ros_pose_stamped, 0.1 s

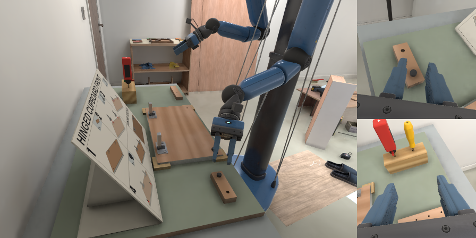R 393 -274 265, 78 -24 -57, -30 -95 0, 64. L 511 400 92, 51 64 -57, 78 -62 0, 32. Base. Camera 821 769 483, -35 -80 -49, -92 38 4
right_pose: {position: {x: 0.3930, y: -0.2737, z: 0.2652}, orientation: {x: 0.877, y: -0.133, z: 0.456, w: 0.070}}
right_gripper: {position: 0.0642}
left_pose: {position: {x: 0.5109, y: 0.3997, z: 0.0916}, orientation: {x: -0.799, y: -0.386, z: -0.416, w: 0.200}}
left_gripper: {position: 0.0319}
base: {forward: 0.0000, left: 0.0000, turn_left: 0.000}

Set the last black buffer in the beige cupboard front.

right_pose: {position: {x: 0.3925, y: -0.2740, z: 0.2653}, orientation: {x: 0.877, y: -0.132, z: 0.456, w: 0.071}}
left_pose: {position: {x: 0.5108, y: 0.3998, z: 0.0908}, orientation: {x: -0.799, y: -0.386, z: -0.416, w: 0.200}}
